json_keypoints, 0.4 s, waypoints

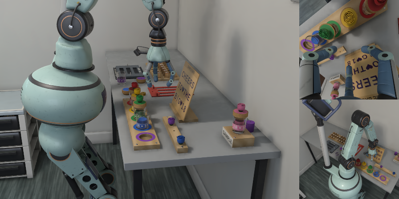R 289 -80 154, 0 -1 -100, 86 52 0, 70, tips 0 -43 146, 37 22 147, -37 21 147. Base. Camera 37 -1360 594, 16 92 -37, 99 -17 1
{"arm": {"points": [288.9, -78.9, 274.4, 250.9, -103.6, 154.6, 327.6, -57.2, 154.3], "thumb": [0.0, -42.7, 146.4], "index": [36.9, 21.8, 146.7], "middle": [-37.1, 21.4, 146.9]}, "base": [0.0, 0.0, 0.000]}

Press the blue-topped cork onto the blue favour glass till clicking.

{"arm": {"points": [259.9, 67.3, 264.5, 230.2, 33.5, 144.6, 290.2, 100.0, 144.4], "thumb": [0.0, -42.8, 146.3], "index": [36.9, 21.9, 146.6], "middle": [-37.7, 22.0, 146.8]}}
